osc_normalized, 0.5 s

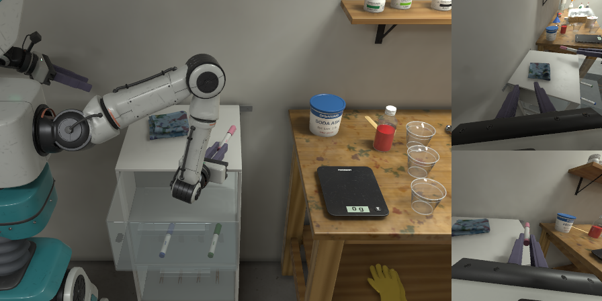R 318 -559 283, 93 -33 -16, -33 -94 0, 16. L 492 -130 404, 37 -73 -57, -89 -46 1, 40. Camera -826 -576 1095, 81 0 -58, 0 -100 0

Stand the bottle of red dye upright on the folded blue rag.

[0.179, -0.566, 0.255, 0.041, 0.041, -0.366, 1.00, 0.000, 0.000, 0.000, 0.000, 0.000, 0.000, 0.37]
